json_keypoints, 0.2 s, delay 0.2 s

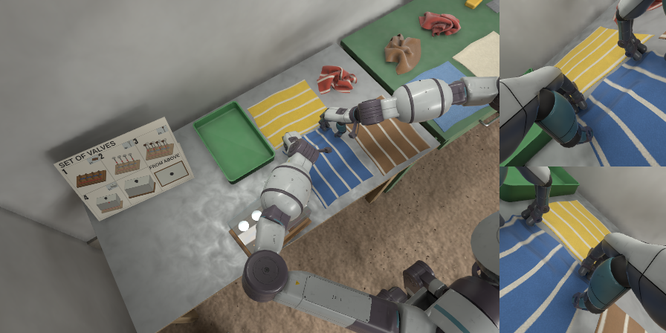R 823 -109 28, -1 0 -100, 98 21 0, 38, tips 22 29 153, 30 87 154, 6 87 154. L 836 87 28, 0 0 -100, -95 31 0, 38, tips 21 -29 153, 30 -87 155, 6 -87 155. Base. Camera 386 539 1268, 37 -20 -91, -58 -81 -6
{"right": {"points": [824.0, -109.7, 148.0, 795.0, -115.4, 28.1, 851.5, -103.3, 27.9], "thumb": [21.6, 28.9, 153.4], "index": [30.0, 87.3, 154.3], "middle": [5.6, 86.8, 154.4]}, "left": {"points": [836.8, 87.0, 148.3, 808.9, 95.5, 28.3, 863.9, 77.6, 28.2], "thumb": [21.3, -29.0, 153.2], "index": [29.8, -87.2, 154.9], "middle": [5.8, -87.1, 154.6]}, "base": [0.0, 0.0, 0.000]}

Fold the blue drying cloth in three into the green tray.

{"right": {"points": [810.0, -108.2, 166.0, 781.2, -113.6, 46.2, 837.4, -102.0, 45.9], "thumb": [21.4, 29.1, 153.4], "index": [30.1, 87.2, 154.4], "middle": [5.7, 87.2, 154.3]}, "left": {"points": [822.8, 88.5, 166.3, 795.2, 96.9, 46.3, 849.7, 79.2, 46.3], "thumb": [21.1, -28.2, 153.3], "index": [29.7, -87.0, 154.9], "middle": [5.8, -86.8, 154.5]}, "base": [-0.1, 0.1, 0.000]}
